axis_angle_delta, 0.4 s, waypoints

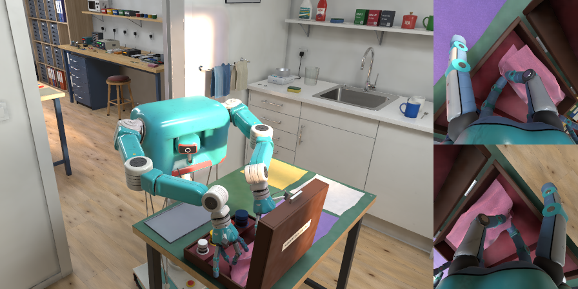R 687 -204 59, 35 8 -93, -91 -22 -36, 1, tips 0 -8 122, 76 0 122, 0 6 120, -76 0 122. L 637 5 60, 36 8 -93, 91 21 36, 0, tips 0 8 121, 81 0 120, 0 -6 120, -76 0 122. Base. Camera 1352 -756 847, -74 53 -41, 58 82 2

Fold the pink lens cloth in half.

right position: -1.5 -0.3 -1.9; rotation: -0.27 0.96 0.01 3.8; gripper: 0.1; thumb: 0.0 0.5 -0.3; index: 0.0 0.0 0.0; middle: 0.0 -0.5 -0.3; ring: 0.0 0.0 0.0
left position: -1.5 -0.3 -1.8; rotation: -0.23 0.97 0.00 4.0; gripper: 0.0; thumb: 0.0 -0.4 -0.2; index: 0.0 0.0 0.0; middle: 0.0 0.4 -0.2; ring: 0.0 0.0 0.0
base: 0.0 0.0 0.0
